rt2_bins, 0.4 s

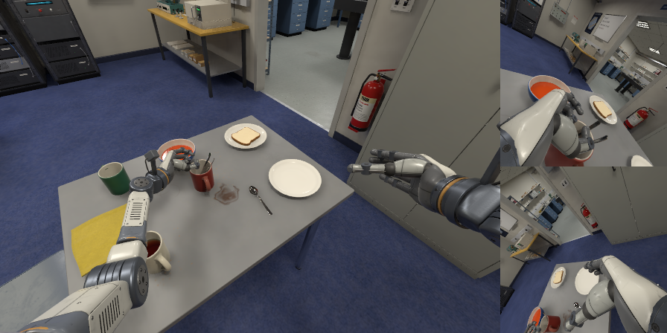R 468 -155 340, 49 80 -34, 75 -59 -30, 96, tips 15 -12 123, 21 106 124, 4 106 125, -13 107 122, -28 104 102. L 650 287 126, 62 -72 -32, -76 -65 -1, 13, tips 17 -27 106, 18 -67 108, 6 -43 73, -10 -40 65, -22 -41 57. Camera 121 14 626, 71 12 -69, 17 -99 0

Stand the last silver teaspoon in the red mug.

0 128 128 128 128 128 128 0 128 128 128 128 128 128 128 128 128 128 128 128 128 128 128 111 119 137 147 143 89 220 128 128 128 128 128 128 128 128 129 128 128 128 128 129 129
